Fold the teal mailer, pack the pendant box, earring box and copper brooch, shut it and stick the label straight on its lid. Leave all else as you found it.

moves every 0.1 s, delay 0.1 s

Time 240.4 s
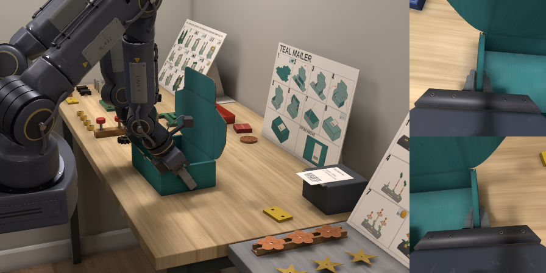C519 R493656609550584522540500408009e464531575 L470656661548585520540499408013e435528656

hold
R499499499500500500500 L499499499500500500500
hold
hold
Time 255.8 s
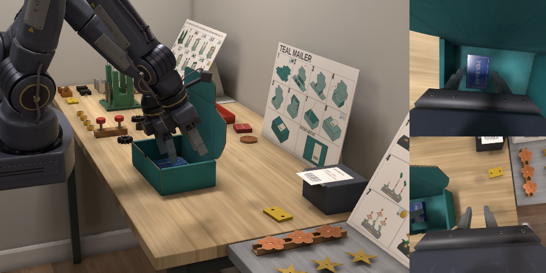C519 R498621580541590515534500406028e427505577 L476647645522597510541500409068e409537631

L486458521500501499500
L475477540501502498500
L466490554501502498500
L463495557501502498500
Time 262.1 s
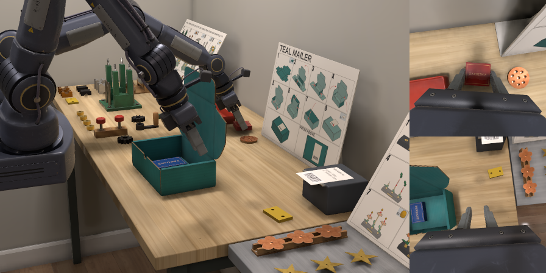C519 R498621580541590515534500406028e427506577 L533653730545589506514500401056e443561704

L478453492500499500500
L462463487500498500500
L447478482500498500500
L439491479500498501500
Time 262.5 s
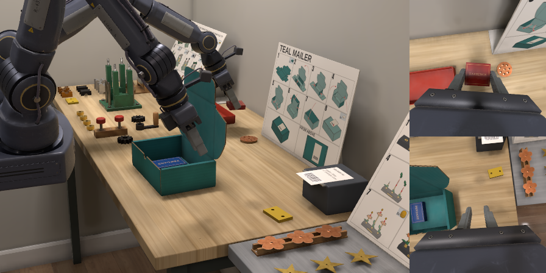C519 R498621580541590515534500406028e427505577 L525635727545589507515500401056e435541700

L436495478500498501500
L437495478500497501500
L437496476500497500500
L438497473500496500500
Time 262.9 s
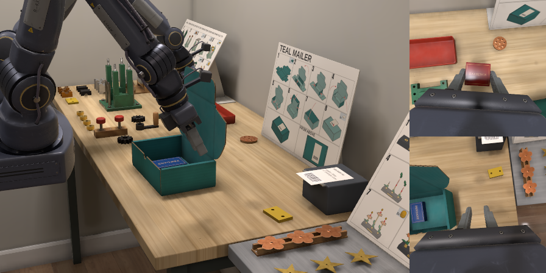C519 R498621580541590515534500406028e427506577 L498631718545589508519500402056e421522696

L438498470500495501500
L442498467500495501500
L445499463500494501500
L451500458500493500500
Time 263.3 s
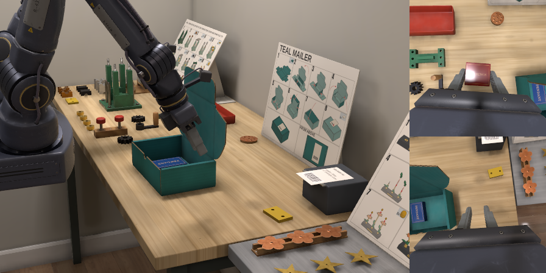C519 R498621580541590515534500406028e427506577 L475630707544589511524500403056e407511687

L461500451500493500500
L475501445501494500500
L492501440501496500500
L507501440500497500500
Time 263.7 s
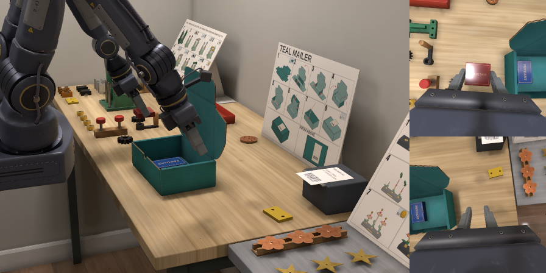C519 R498621580541590515534500406028e427506577 L456630684543589516534500406056e396509662

L516501441
L520501442499499500500
L521501443499499500500
L522501442499498500500
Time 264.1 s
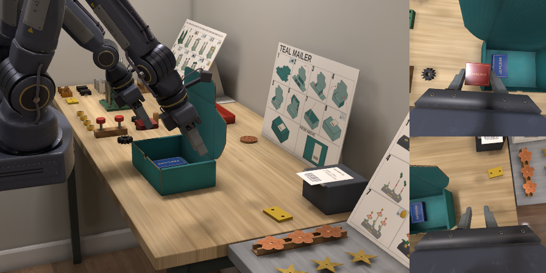C519 R498621579541590515534500406028e427506578 L462631658542589517537500407056e386521634

L522501441e493532468
L521501442500499500500e501526478
L521501444500499500500e508521487
L518501452e509520489
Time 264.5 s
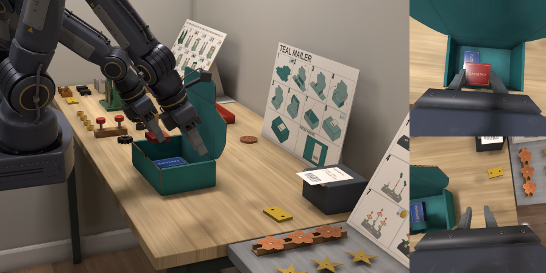C519 R498621579541590515534500406028e427505577 L471632633541589518540501408056e383534620

L509500475499499499500e505511494
hold
hold
hold
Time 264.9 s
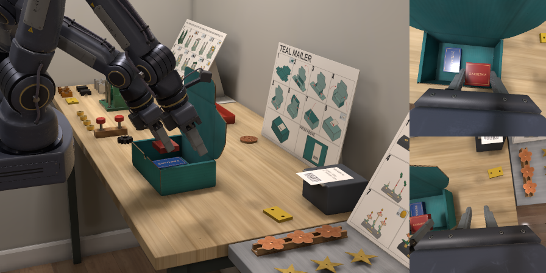C519 R498621580541590515534500406028e427505577 L476632620542589519541500409056e385540617

hold
L504518503
L508537505
L506546504
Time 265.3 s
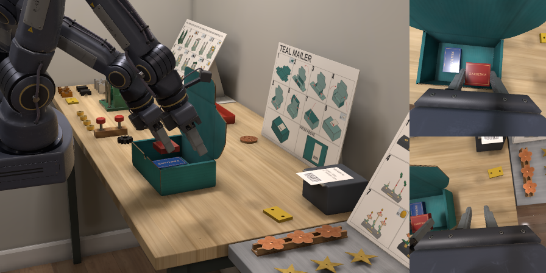C519 R498621580541590515534500406028e427505577 L477635620541589518541500409056e387541616

L501543501
L498532501
L498521501
L499510500
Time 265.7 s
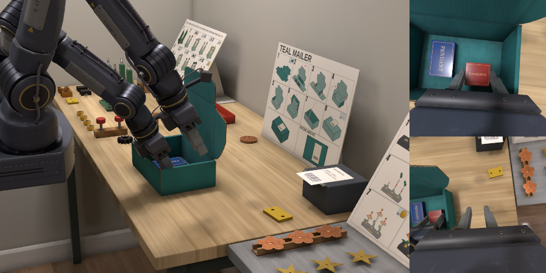C519 R498621579541590515534500406028e427505577 L479653621542589519541500409056e393551613

L500502500500500500500
hold
L499499501
L499499501500500500512
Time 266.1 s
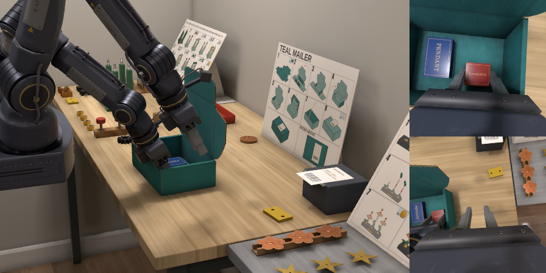C519 R498621580541590515534500406028e427505577 L479656621541589519541500409056e394553613

hold
hold
hold
hold
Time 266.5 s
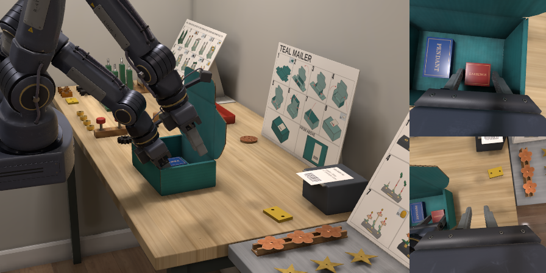C519 R498621580541590515534500406028e427505577 L479656621541589519541500409068e394553613

hold
L499495501
L499477501
L498458501
L496448504
L493450513
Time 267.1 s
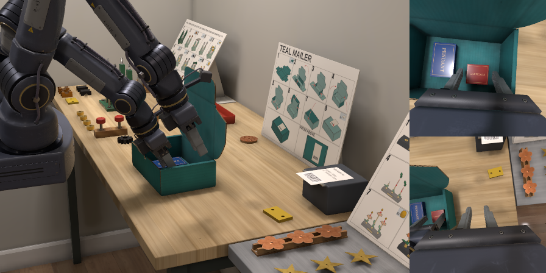C519 R498621580541590515534500406028e427505577 L479647621541589518541500409068e392547615

L486466532
L478485550
L474495560500500501500
L472497562
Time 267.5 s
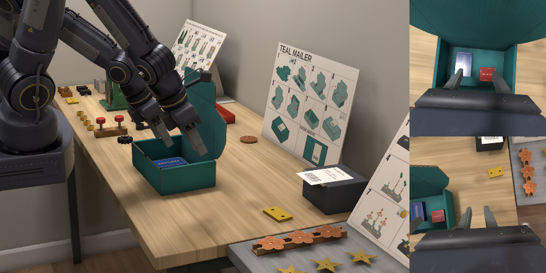C519 R498621580541590515534500406028e427505577 L473632634541589518541500409068e387532623

L472498562500500501500
L473498560
L474497560500500501500
L476497562
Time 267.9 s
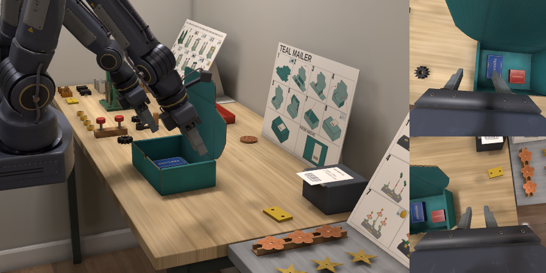C519 R498621580541590515534500406028e427505577 L462631660540590518541500409068e390518639

L485498564500500501500
L498498563500500502500
L516499558499500502500
L533499551499500502500
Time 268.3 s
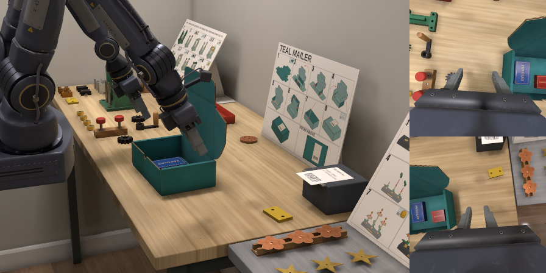C519 R498621580541590515534500406028e427505577 L456631687539591517540500408068e398509664

L545500544500500503500
L553500534500500503500
L559501524499500502500
L562502515499500501500
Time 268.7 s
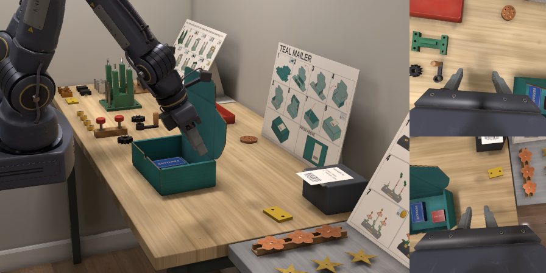C519 R498621580541590515534500406028e427505577 L472631704535592516540500408068e411513681

L564503505499500501500
L564503497
L563503492
L564504491500501500500
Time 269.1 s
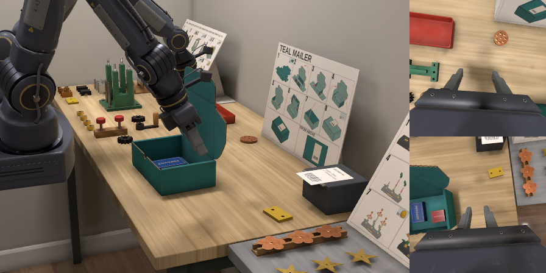C519 R498621580541590515534500406028e427505577 L502632709532594514540500408068e426526683

L558504491
L554504492499500500500
L545512493
L531524495
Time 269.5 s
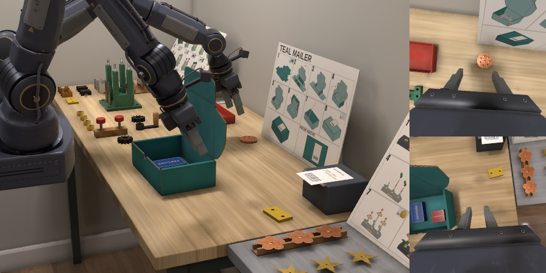C519 R498621580541590515534500406028e427505577 L528634706531594514539501408068e440547683

L517524497
L506510499
hold
hold
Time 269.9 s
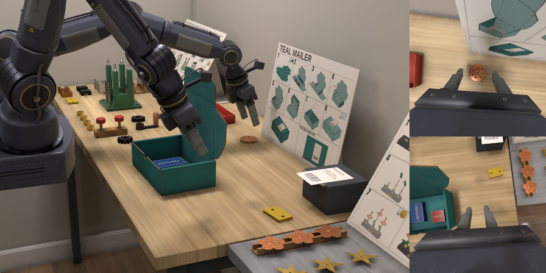C519 R498621580541590515534500406028e427505577 L537643705531594514540500408068e446562685

L499499500500500500513
hold
hold
hold
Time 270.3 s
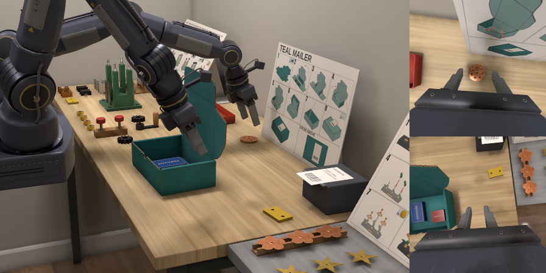C519 R498621580541590515534500406028e427505577 L538642704531594514539500408068e446562684

hold
hold
hold
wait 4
L499506500
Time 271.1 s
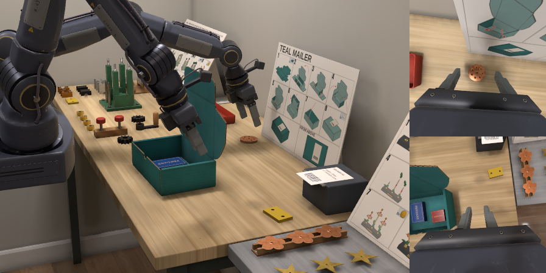C519 R498621580541590515534500406028e427505577 L538642704531594514540500408081e446562684

L499518501
L499524501
L499524501
L499520500
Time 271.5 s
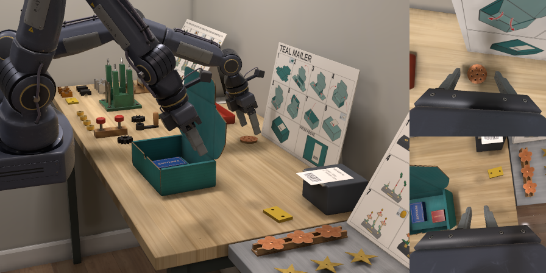C519 R498621580541590515534500406028e427505577 L538650705531594514540500408081e447566685

L499520501
L499514501
L498505500
hold
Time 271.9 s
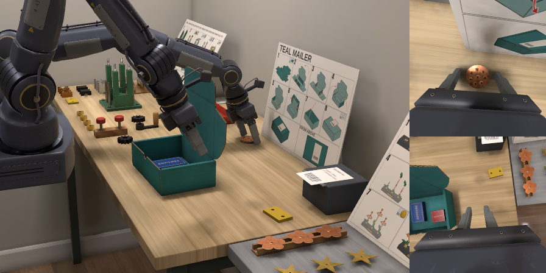C519 R498621580541590515534500406028e427505577 L538657705531594514540500408081e448572685

L499499500
hold
L498499501500500500464
L498499500
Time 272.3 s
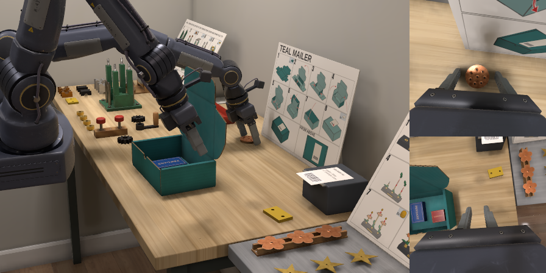C519 R498621580541590515534500406028e427505577 L538657705531594514540500408081e448572685

hold
hold
hold
hold
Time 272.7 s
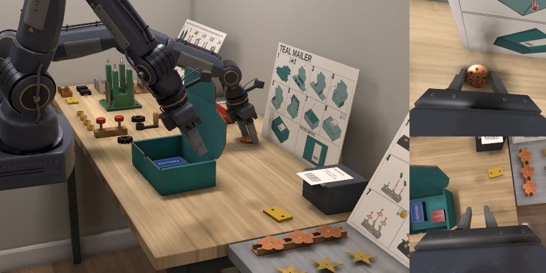C519 R498621580541590515534500406028e427505577 L538657705531594514540500408055e448572685

hold
hold
L499493501
L499485501
L498469500e497482496
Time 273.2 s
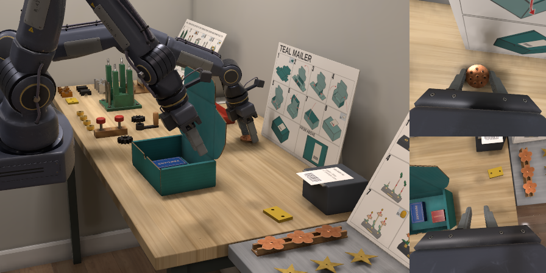C519 R498621580541590515534500406028e427505577 L538656705531594514539500408054e448571685

L496455501e493471495
L485451504e488456496
L470455508499501501500e482445498
L453469512499501502500
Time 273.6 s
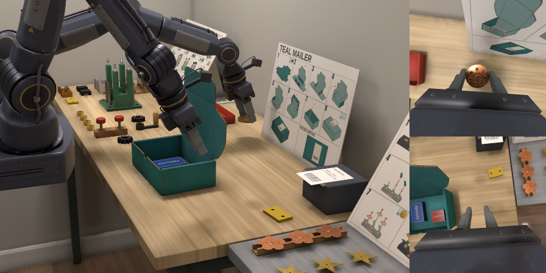C519 R498621580541590515534500406028e427505577 L534638706531594514539500408054e445558683

L442482515499501503500
L438489516499501504500
L436489516499501504500
L435490516499501503500
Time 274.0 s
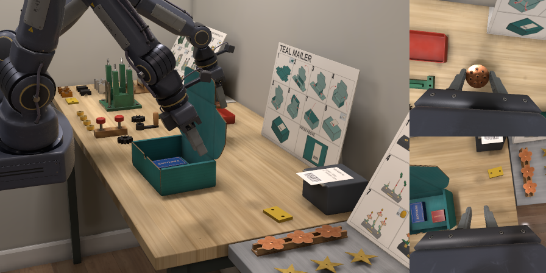C519 R498621580541590515534500406028e427505577 L510630712528595511538500407054e432534685

L436490516499502503500
L436490517499502504500
L437489516499501504500
L437490516499501503500
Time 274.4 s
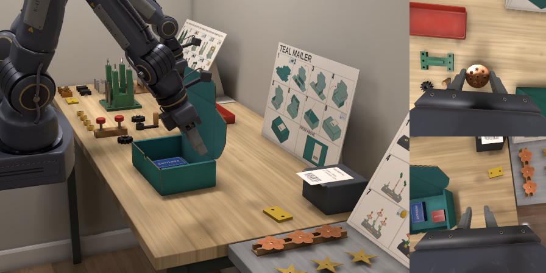C519 R498621580541590515534500406028e427505577 L483626718525597509535500406054e417517691

L436490516499501503500
L438490517499501504500
L443490515
L464494510500500502500
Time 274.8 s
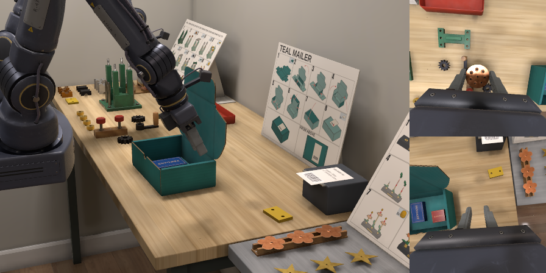C519 R498621580541590515534500406028e427505577 L456622725521598507534500406054e398507699

L486498504
hold
hold
hold
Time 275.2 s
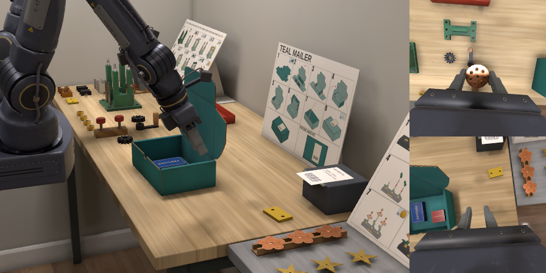C519 R498621580541590515534500406028e427505577 L450621726519598507534500406054e391505701

hold
B498497501
L499499500 B493489503
B486478505
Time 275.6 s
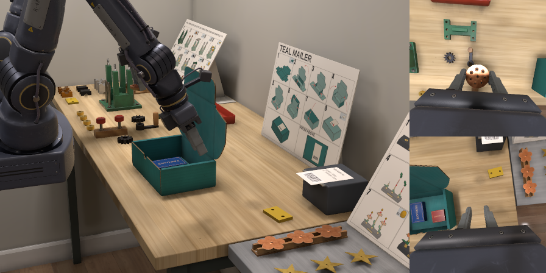C519 R498621579541590515534500406028e427505577 L450621726519598507534500406054e391505700

B479467508
B474458510
B470452511
B468449512
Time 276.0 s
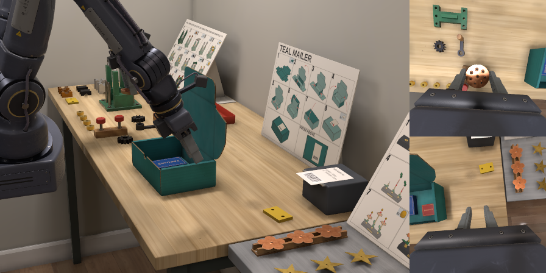C519 R495621565541590516536500407028e425505563 L443621710519598508536500407054e386505685

B467448513
B469451512
B472456510
B477463509
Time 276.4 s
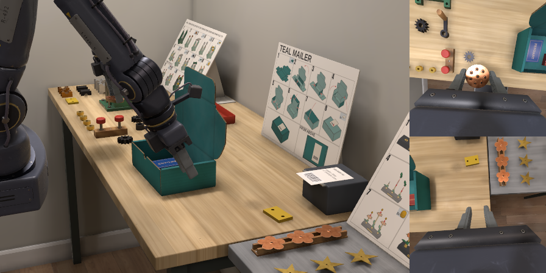C519 R493621544540590518540500408028e422505540 L435621688519598509540500408054e379505661

B484474506
B491485503
L499500503499500500500
hold
